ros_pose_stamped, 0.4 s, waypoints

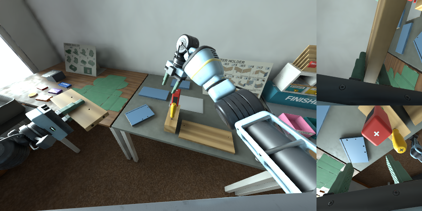R 652 -86 1017, -4 31 -95, -81 -56 -15, 66. L 477 264 1071, 82 -57 0, 0 -1 -100, 16. Base. Head -3 45. Camera 182 -4 1345, 71 -4 -70, -5 -100 0
right_pose: {position: {x: 0.6520, y: -0.0862, z: 1.0171}, orientation: {x: -0.879, y: 0.450, z: 0.089, w: 0.130}}
right_gripper: {position: 0.0665}
left_pose: {position: {x: 0.4765, y: 0.2637, z: 1.0710}, orientation: {x: -0.332, y: 0.623, z: -0.629, w: 0.326}}
left_gripper: {position: 0.0159}
base: {forward: 0.0000, left: 0.0000, turn_left: 0.000}
head: {pan: -0.052, tilt: 0.778}

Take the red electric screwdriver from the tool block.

right_pose: {position: {x: 0.6580, y: -0.1269, z: 1.0252}, orientation: {x: -0.972, y: 0.234, z: 0.018, w: 0.031}}
left_pose: {position: {x: 0.4764, y: 0.2635, z: 1.0717}, orientation: {x: -0.331, y: 0.623, z: -0.629, w: 0.326}}
left_gripper: {position: 0.0000}
base: {forward: -0.0001, left: 0.0000, turn_left: 0.000}
